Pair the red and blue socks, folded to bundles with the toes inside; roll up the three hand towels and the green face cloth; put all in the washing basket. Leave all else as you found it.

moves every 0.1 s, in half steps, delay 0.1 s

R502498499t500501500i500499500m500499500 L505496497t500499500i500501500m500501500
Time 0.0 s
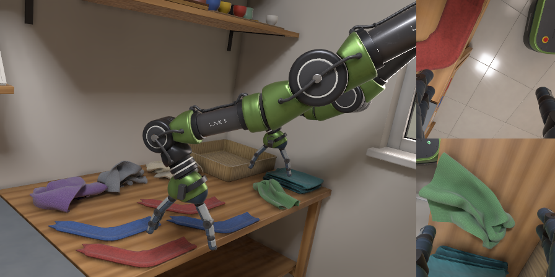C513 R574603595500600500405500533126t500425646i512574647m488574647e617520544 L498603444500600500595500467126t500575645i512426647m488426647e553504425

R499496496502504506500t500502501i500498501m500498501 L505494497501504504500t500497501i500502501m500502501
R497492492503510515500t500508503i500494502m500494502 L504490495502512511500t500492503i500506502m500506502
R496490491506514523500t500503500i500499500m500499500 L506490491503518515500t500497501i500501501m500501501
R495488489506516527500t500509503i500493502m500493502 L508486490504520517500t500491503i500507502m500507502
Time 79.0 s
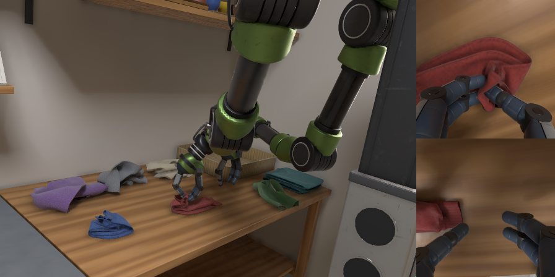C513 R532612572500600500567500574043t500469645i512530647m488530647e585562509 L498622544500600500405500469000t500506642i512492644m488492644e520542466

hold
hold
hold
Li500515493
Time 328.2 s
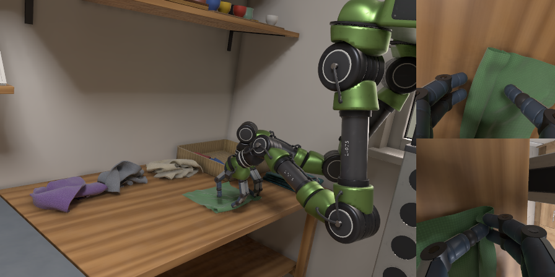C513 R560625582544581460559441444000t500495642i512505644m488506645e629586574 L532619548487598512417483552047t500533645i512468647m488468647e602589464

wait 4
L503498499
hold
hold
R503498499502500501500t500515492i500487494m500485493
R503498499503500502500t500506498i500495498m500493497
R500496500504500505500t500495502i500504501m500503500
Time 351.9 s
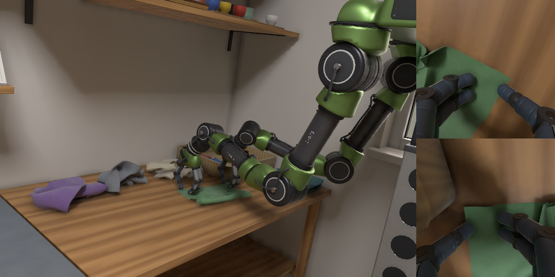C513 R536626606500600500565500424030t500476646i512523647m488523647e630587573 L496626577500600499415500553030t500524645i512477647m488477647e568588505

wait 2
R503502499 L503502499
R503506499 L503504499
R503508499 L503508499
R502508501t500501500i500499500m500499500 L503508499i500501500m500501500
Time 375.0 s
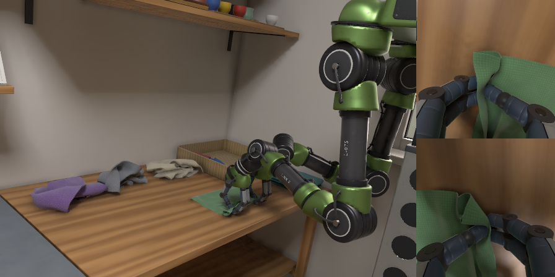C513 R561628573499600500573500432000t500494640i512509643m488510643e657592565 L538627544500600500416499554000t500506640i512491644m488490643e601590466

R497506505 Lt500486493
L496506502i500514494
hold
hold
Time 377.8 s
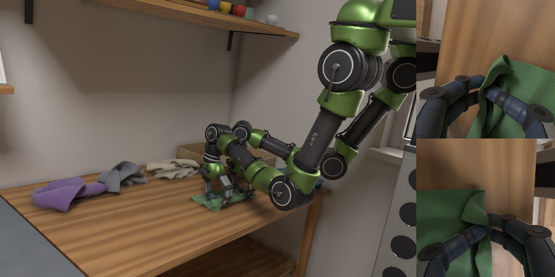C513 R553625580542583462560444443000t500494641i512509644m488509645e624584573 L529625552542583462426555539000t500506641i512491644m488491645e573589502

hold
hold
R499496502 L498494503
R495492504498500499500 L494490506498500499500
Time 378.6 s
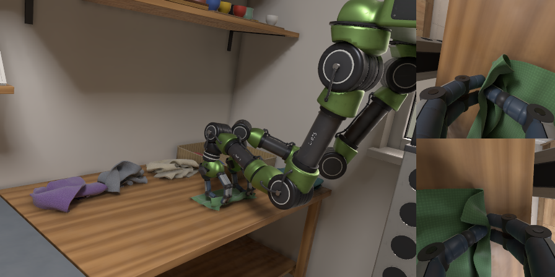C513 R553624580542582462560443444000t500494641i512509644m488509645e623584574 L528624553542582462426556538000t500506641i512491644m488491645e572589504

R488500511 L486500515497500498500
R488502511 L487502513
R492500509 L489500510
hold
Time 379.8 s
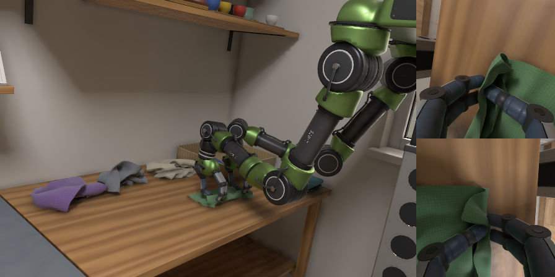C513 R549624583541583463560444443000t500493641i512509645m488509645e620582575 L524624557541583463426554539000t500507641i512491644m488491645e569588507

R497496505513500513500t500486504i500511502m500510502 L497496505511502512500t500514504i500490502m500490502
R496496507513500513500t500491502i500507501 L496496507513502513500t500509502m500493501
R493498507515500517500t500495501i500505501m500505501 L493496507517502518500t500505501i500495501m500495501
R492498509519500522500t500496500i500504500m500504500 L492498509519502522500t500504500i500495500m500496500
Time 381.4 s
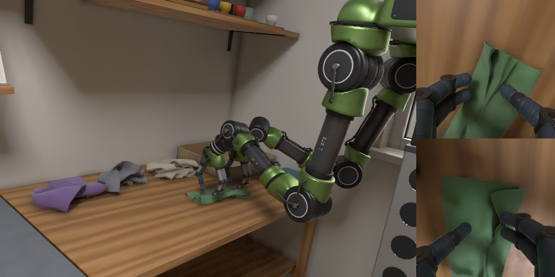C513 R542618590501600499573499432036t500473646i512526647m488526647e636589569 L517618563501600499416501555036t500527645i512474646m488474647e582592492

R521488482 L521488482
hold
R505498496
hold
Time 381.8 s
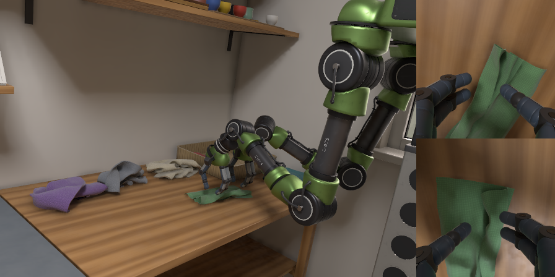C513 R545616588500600500573500432036t500473646i512526647m488526647e639589568 L519616561500600500416500555036t500527645i512474646m488474647e585592489

hold
L504498498
Lt500502501i500498501m500498501
Lt500514503i500486503m500486503
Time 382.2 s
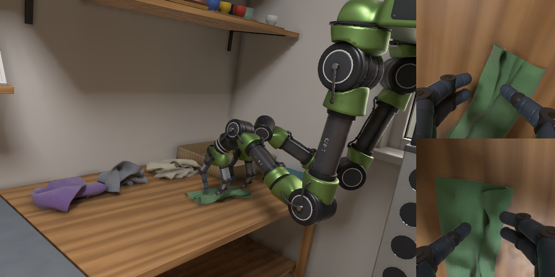C513 R545616588501600500573499432036t500473646i512526647m488526647e639589568 L519617561500600500416500555036t500527645i512474646m488474647e585592489

Lt500527504i500469504m500474503
Lt500541500i500463501m500461500
Li500466497m500464497
Lt500522496i500479496
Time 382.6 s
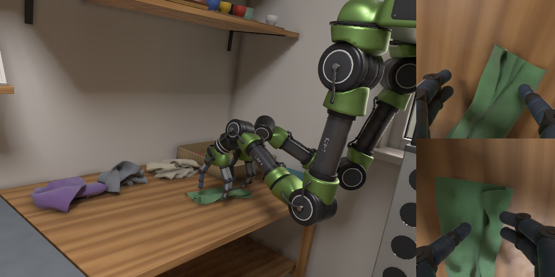C513 R545616588501600500573499432036t500473646i512526647m488526647e639589568 L520616561500600500416500555101t500560649i512441650m488442650e585592488

hold
hold
hold
Rt500498501i500502501m500502501
Rt500486503i500514503m500514503
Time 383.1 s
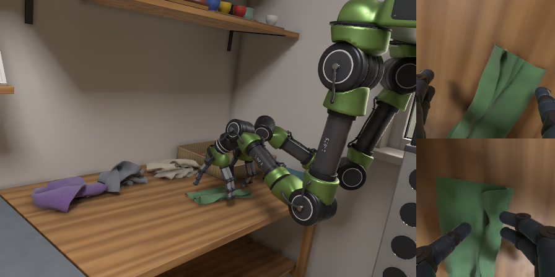C513 R545616588501600500573499432036t500473646i512526647m488526647e639589568 L520616561500600500416500555126t500575646i512426647m488426647e585592488

Rt500471504i500526503m500526503
Rt500461500i500540500m500540500
Rt500465497i500536497m500536497
hold
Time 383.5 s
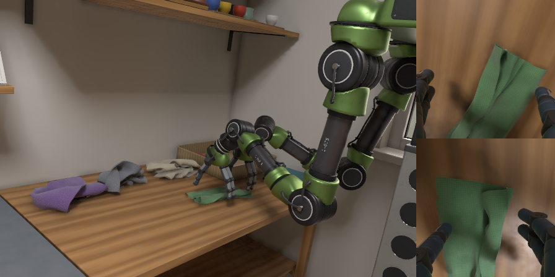C513 R545616588501600500573499432087t500447650i512551650m488551651e639589568 L520616561500600500416500555126t500575646i512426647m488426647e585592488

Rt500490497
hold
hold
R503500499t500502500i500499500m500499500 L500500500t500498500i500501500m500502500
R504500498500502500500t500508503i500494502m500494502 Lt500493503i500506502m500506502
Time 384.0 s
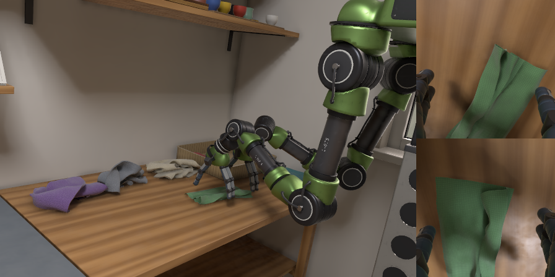C513 R545616588501600500573499432126t500425645i512574647m488574647e639589568 L520616561500600500416500555126t500575646i512426647m488426647e585592488

R504502498t500505500i500495500m500495500 L500502500t500496500i500504500m500505500
R504502498t500503499m500497499 Lt500497499i500503499
R505502496500502500500t500501499i500498499m500499499 L503502499m500502499
Rt500503499i500497499m500498499 Lt500498499i500502499m500502499
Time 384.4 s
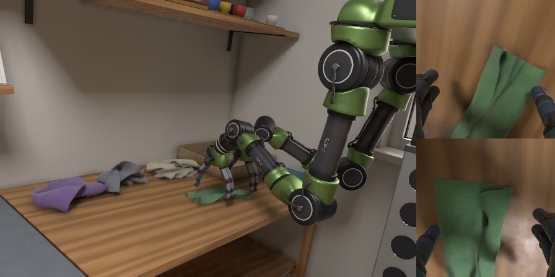C513 R545617587501600500572499431120t500431646i512568647m488568648e639590568 L519617561500600500416500555121t500570647i512431648m488432648e585592489

R503502495502502501500t500504500i500496500m500496500 L503502499t500496499i500504499m500503499
R502502497502502501500t500504500i500496500 Lt500496500i500504500m500504500
R504502498t500504500i500496500m500496500 L501502498t500496500i500505500m500504500
R504502498500502500500t500504500i500496500m500496500 L500502500t500495500i500505500m500505500
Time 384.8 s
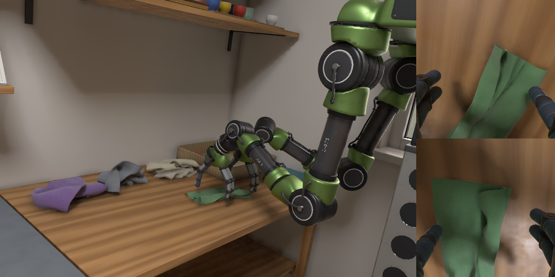C513 R546617587500600500571500430112t500435646i512564647m488565647e639590568 L520617561500600500416500555113t500565646i512436647m488436647e585592488

R505502496t500504500i500496500 Li500505500
R503502495500504500500t500504500i500496500m500497500 L500502500t500495500i500505500m500504500
R505502496t500504500i500496500m500497500 Lt500495500i500505500m500504500
Rt500504500i500496500m500493500 Lt500495500i500505500m500505500
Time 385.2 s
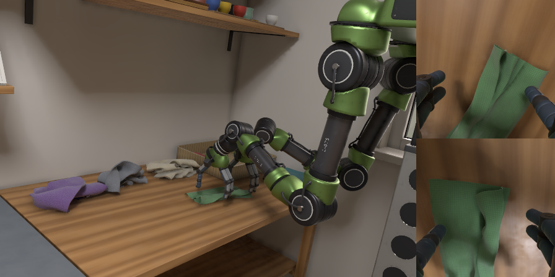C513 R546618586500600500571500429103t500440646i512560647m488561647e640590567 L519618561500600500416500555103t500560646i512441647m488440647e585592488

R504500498499502502500t500504500i500496500m500497500 L501502498502502501500t500495500i500505500m500505500
R502500497t500504500i500496500m500493500 Lt500495500i500505500m500505500
R505502496500502500500t500504500i500496500m500496500 L503502499t500495500i500505500m500505500
R505502496500502500500t500504500i500495500m500493500 L503500499500500500500t500495500i500505500m500505500
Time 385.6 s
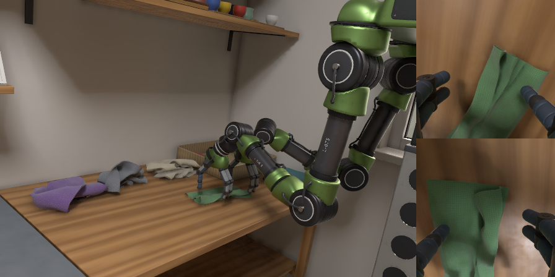C513 R546618586500600500569500428092t500445646i512554647m488554647e640590567 L519619560500600500417500556090t500554646i512447646m488447647e585592488

R505502496t500504500i500495500m500496500 L503502499t500495500i500505500m500505500
R504502498500502500500t500504500i500495500m500496500 Lt500495500i500505500m500505500
R504502498t500504500i500495500m500496500 L500502500t500495500i500505500m500505500
R504502498500502500500t500504500i500495500 Lt500495500i500505500m500505500
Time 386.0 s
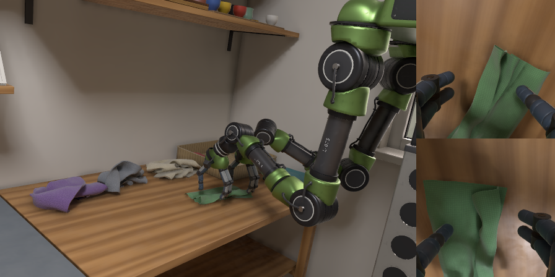C513 R547619585500600500569500427083t500449646i512549647m488549647e641590567 L519619560500600500417500556079t500549646i512452646m488452647e585592488

R505502496500502500500t500504500i500495500m500496500 L500502500t500495500i500505500m500505500
R505502496500504500500t500508500i500495500m500496500 Lt500495500i500505500m500505500
R505502496t500504500i500495500m500496500 L503502499t500495500i500505500m500505500
Rt500504500i500495500m500492500 L503502499t500495500i500505500m500505500
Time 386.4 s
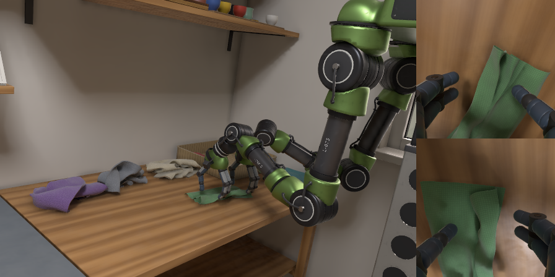C513 R547619585500600500567500426071t500456646i512543647m488545647e641590567 L519619561500600500417500556067t500542646i512459646m488458647e585592488

R503502495500502500500t500505500i500495500m500496500 Lt500495500i500505500m500505500
R503502495i500495500m500495500 L500502500t500495500i500505500m500505500
R505502496t500505500i500495500m500495500 Lt500496500i500505500m500505500
R504502498502502501500t500505500i500495500 L501502498t500497500i500502500m500503500
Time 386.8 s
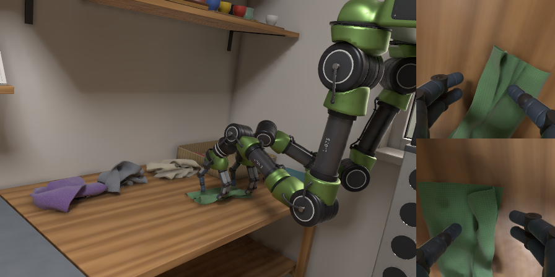C513 R548620584500600500567500425060t500461646i512538647m488539647e641590567 L519620561500600500417500556055t500536646i512464646m488464647e585592488

R504502498t500505500i500495500m500495500 Lt500488498i500509499m500509499
R504502498500502500500t500505500i500495500m500494500 L503502499t500495500i500505500m500505500
R505502496500502500500t500505500i500495500 Lt500496500i500505500m500505500
Rt500506500i500495500m500494500 L500502500500502500500t500497500i500502500m500503500
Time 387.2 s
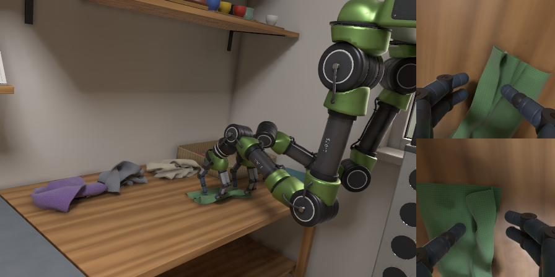C513 R548620584500600500566500425050t500466646i512533647m488534647e642590567 L519620560500600500417500556041t500528645i512470646m488470646e586592487

R503502495500502500500t500506500i500495500m500494500 L500502500t500488497i500509498m500509498
Rt500506500i500495500m500494500 Lt500496500i500504500m500505500
R505502496500502500500t500506500i500495500m500494500 L503502499t500498501i500504501m500504501
Rt500502500i500498500m500498500 Lt500501501i500500501m500500501
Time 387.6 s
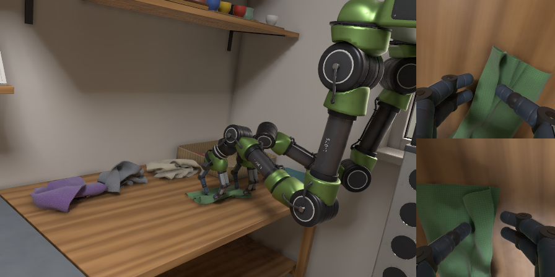C513 R548621583500600500565500424036t500473646i512526647m488526647e642590566 L519621561500600500417500556029t500522644i512476646m488476646e585592487

R504500498499502502500t500507498i500495499m500494498 Lt500494498i500504499m500504499
Rt500502500i500497500m500498500 Lt500500501i500502500m500502500
Rt500505499i500497499m500496499 Lt500498500i500503500m500503500
Rt500499500i500499500m500500501 Lt500503502i500500501m500500501
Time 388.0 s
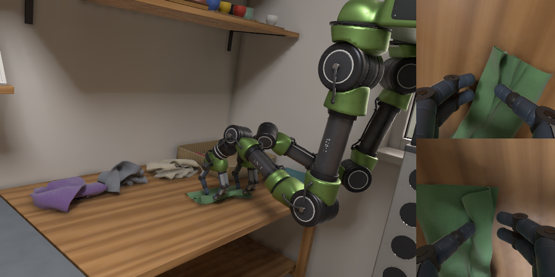C513 R549621583500600500564500423026t500478645i512522646m488522646e643590566 L519621561500600500417500556025t500521645i512478646m488479646e586592487

Lt500502500
Rm500501500 Lm500499500
Lt500501500
hold
R502502501 L500502500
R502508501 L498508499
R503514502501498498500 L497512498
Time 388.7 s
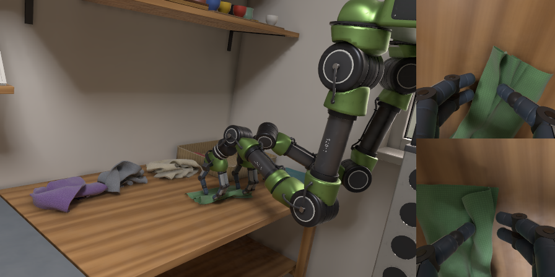C513 R549622583500600500564500423027t500478645i512522646m488522646e643590566 L519622561500600500417500556028t500523645i512478647m488478647e586592487

R504516500501496498500 L498514496
R506516502 L499516497
R506516502502496501500 L499516497
R503514502 L498514499
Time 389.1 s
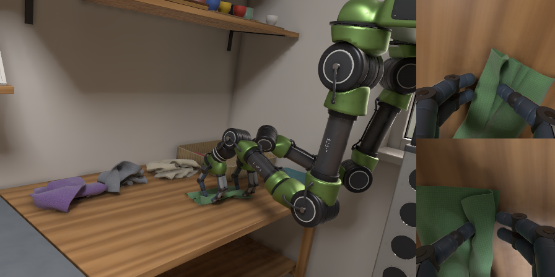C513 R549624583500600500565500424027t500478645i512522646m488522646e644591566 L518624560500600500417500556028t500523645i512478647m488478647e586592487

R503508502500498500500
hold
L501500498
R501500498
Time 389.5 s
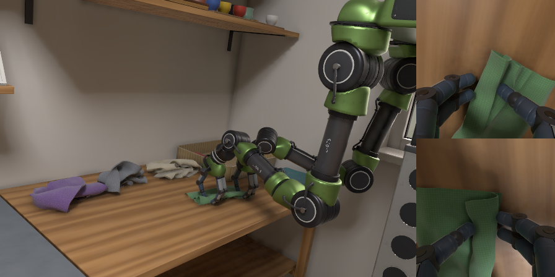C513 R549626584500600500566500425027t500478645i512522646m488522646e645591566 L518626560500600500417500556028t500523645i512478647m488478647e586592487

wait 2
R501500498 L503500499
R503504499t500501500i500498500m500498500 L503504499t500498500i500502500m500502500
R502506501t500503499 L500506500t500497499i500503499
R502506501t500507498i500495499m500494499 L500506500t500498500i500503500m500502500
R499506502t500510497i500492498m500492498 L499504502t500498500i500502500
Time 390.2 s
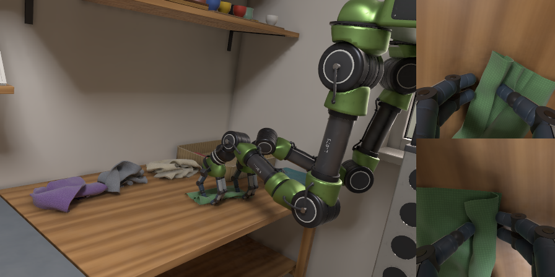C513 R549627584500600500566500425025t500478645i512520646m488521646e645591566 L518627560500600500417500556025t500522645i512480647m488479646e586592486

R499508502 L500504500t500495499i500504499m500504499
Rt500506498i500494498m500494498 L500504500t500491497i500507498m500507498
R502504501t500504499m500495499 Lt500490497i500508498m500508498
Ri500496499m500496499 L500504500
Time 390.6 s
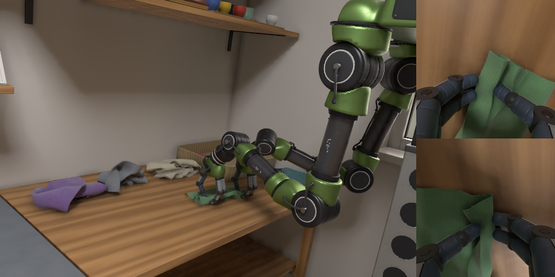C513 R549627584500600500566500425012t500486643i512515645m488515645e644591567 L517627560500600500417500556016t500517644i512484646m488483646e586592487

Rt500503500i500497500m500497500 Lt500498500i500502500
Rt500502500 L500502500t500501501m500501500
Rt500501500m500498500 L503504499t500502502i500499501m500499501
R502506501i500498500m500499500 Lt500503502i500498501
Rt500499501i500499501m500500501 Lt500504502m500498501
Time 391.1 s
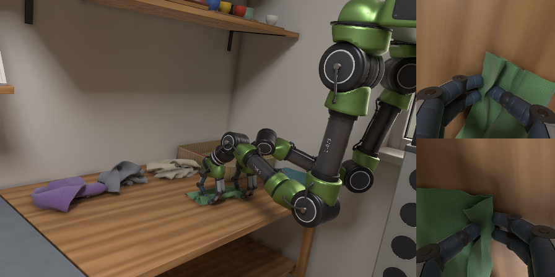C513 R549627584500600500566500425011t500486643i512515645m488514645e644591567 L517627560500600500417500556006t500511643i512488645m488488645e586592487

Rt500498501i500500501m500501501 Li500498501
Rt500499501 Lm500498501
R502506501t500503499i500496499m500497499 L500504500t500504502
Rt500506498i500494498m500495498
R501504503t500507498m500494498 L499506502t500501501i500499501m500500501
R501504503i500494498 L499506502t500497499i500503499m500503499
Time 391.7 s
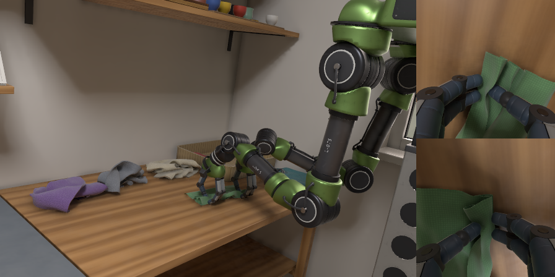C513 R549627584500600500566500425011t500486643i512515645m488514645e644591567 L517627560500600500417500556007t500512643i512488645m488487645e586592487

R501504503 L499504502t500494498i500506498m500506498
Rt500504499i500496499m500495499 L497504501
R501506503 L497502501m500505499
R501506503i500496499 Lt500496499i500505499
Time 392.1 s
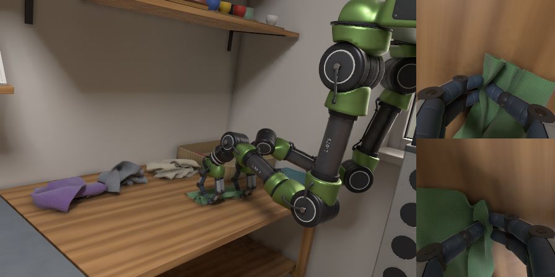C513 R548627584500600500567500425004t500490643i512511644m488512645e644591567 L517627561500600500417500556003t500509642i512489645m488489645e586592487

R501506503 L497504501
R501504503i500496499 Li500505499m500505499
Rt500504499 L499504502
R501506503 L499504502i500506498
Ri500496499m500494499 Lt500496499m500506498
Ri500495499
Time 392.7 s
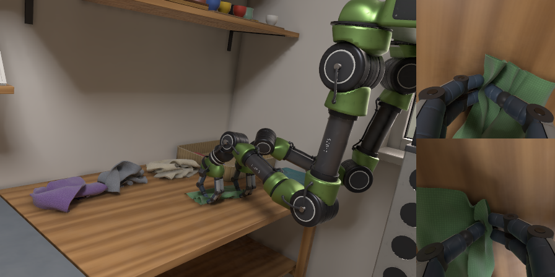C513 R548627585500600500567500425003t500491643i512511645m488512645e644591567 L517627561500600500417500556001t500507642i512490645m488489645e585592488

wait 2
Rt500505498 Li500506498
R501504503 L500502500
R500490504500498500500 L500488500499500502500
R496472507500496500500 L501470498
R495454508502494501500i500496499m500494498 L501454498t500496499i500505499
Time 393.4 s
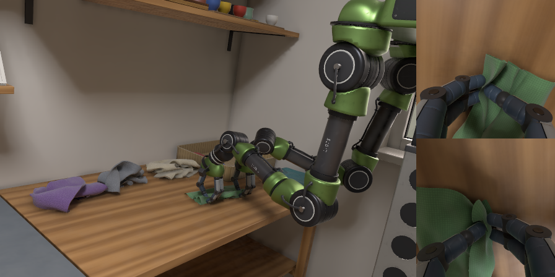C513 R548627585500600500567500426001t500492642i512509645m488510645e643591567 L516626561500600500417500556000t500506642i512492644m488491645e585592488

R492442509502494501500i500496499 L504442498501498503500m500504499
R492434509504494505500t500504499 L504436498504498505500m500504499
R492430509507496507500 L503430499508498510500t500496499i500504499m500505499
R492426509510496511500 L500426500510500511500
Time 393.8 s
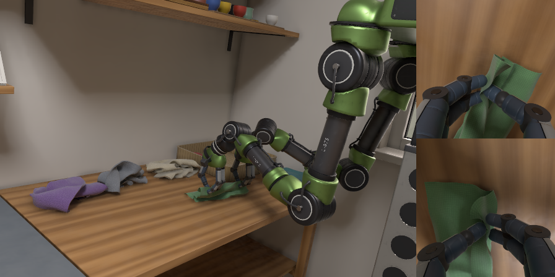C513 R546617587499600502570502428000t500492643i512509645m488510645e641590567 L516617561498600501417498556000t500506643i512493645m488493645e584592489

R489422510511496512500t500505498i500496498m500494498 L500422500511500512500t500495498i500505498
R489420510513496513500i500495498 L500422500511498512500m500505498
R489420510513496513500 L500420500511498512500
R491422511513496513500 L502420501511498512500
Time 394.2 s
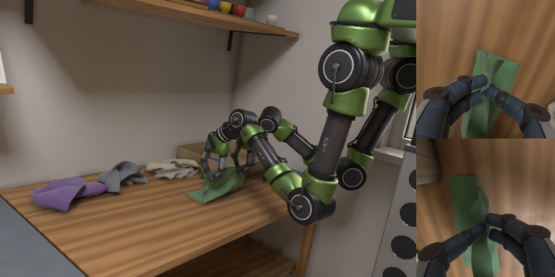C513 R544603589491599508571512430000t500492643i512508645m488510646e638589567 L516603561491599508417488555000t500506643i512493645m488493645e584592489

R491424511511496512500 L502424501511498512500
R495444508509496508500 L502444501508500510500
R498470503 L502470501504500505500
hold
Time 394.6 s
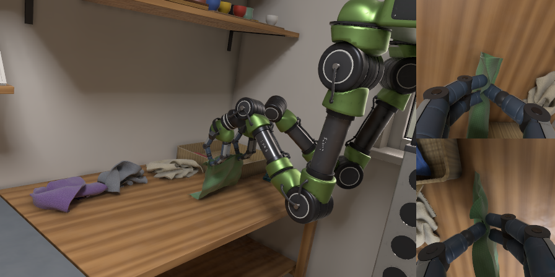C513 R542592591485598514571521433000t500492643i512508645m488510646e635589567 L516592562484598514418479553000t500506643i512493645m488493645e583592491

hold
hold
L501500498
hold
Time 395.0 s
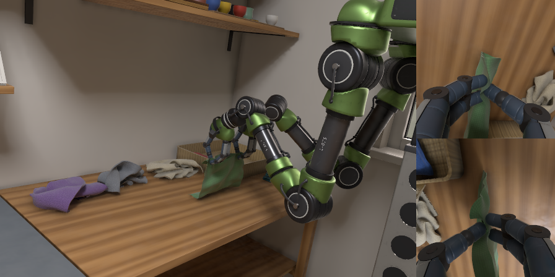C513 R542591591485598515572521433000t500492643i512508645m488510646e635588567 L516591562484598514418479553000t500506643i512493645m488493645e583592491

hold
R494478494503500507500 L493478496506498506500
R485458490509500513500 L487458491511498512500
R478442486514500516500 L479444489515496514500
R475440487515500517500 L478442486516496515500
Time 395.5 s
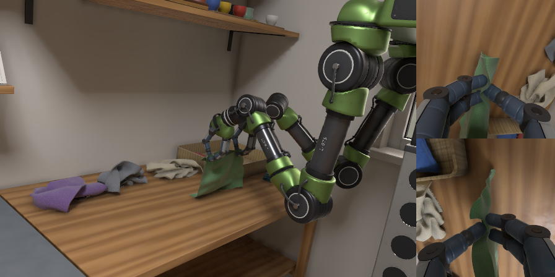C513 R540587590480596517571526434000t500492643i512508645m488510646e634588567 L514587561480596517418474551000t500506643i512493645m488493645e583592491

R477440488515500517500 L477440488516496515500
R476440489514500519500 L476440489517498518500
R477440492514500519500 L475440494515498517500
R477442495515500517500 L476440497515498517500
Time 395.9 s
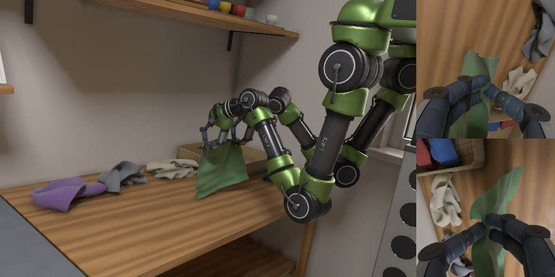C513 R535577588471592526567539437000t500492643i512508645m488510645e631587565 L509577559471592527420461547000t500506643i512493645m488493645e582592491

R477442499515500517500 L478442498515496517500
R478446500515500517500 L479446499516496515500
R487460501 L486462500511498512500
R496480500 L494478501
